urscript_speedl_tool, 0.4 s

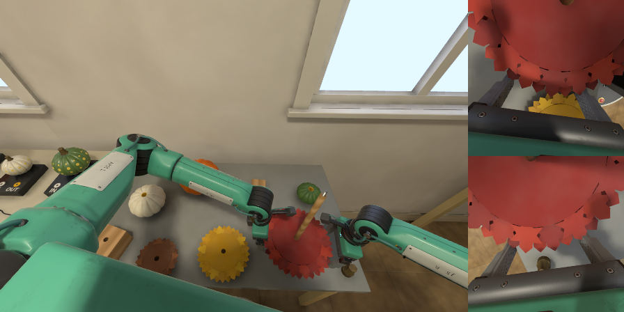R 323 679 218, -17 98 3, 21 1 98, 100. L 102 677 268, 16 99 -2, -18 1 -98, 99. Base. Camera 792, 0 72 69, 100 0 0

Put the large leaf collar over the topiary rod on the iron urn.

speedl(in_tool([-0.006, 0.000, 0.029, 0.00, 0.00, 0.00]), a=5) # right
rq_move(26) # right
speedl(in_tool([-0.005, 0.000, 0.030, 0.00, 0.00, 0.00]), a=5) # left
rq_move(25) # left
set_base([0.000, 0.000, 0.000])
